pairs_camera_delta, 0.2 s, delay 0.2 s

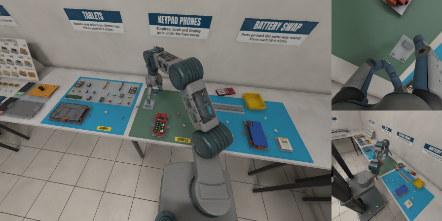R -74 -127 858, 0 59 81, -93 -30 21, 0, tips 0 -7 157, 98 0 156, 0 8 158, -101 0 154. Base. Camera 692, 0 -59 -81

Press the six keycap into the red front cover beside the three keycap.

position x=+7 y=+22 z=-17 rotation rx=-0.3 ry=+10.6 rz=+14.4 thumb thumb_x=+0 thumb_y=+20 thumb_z=-13 index index_x=+1 index_y=+0 index_z=-1 middle middle_x=+0 middle_y=-30 middle_z=-22 ring ring_x=+4 ring_y=+0 ring_z=+1 | base forward=+0 left=+0 turn_left=+0.0
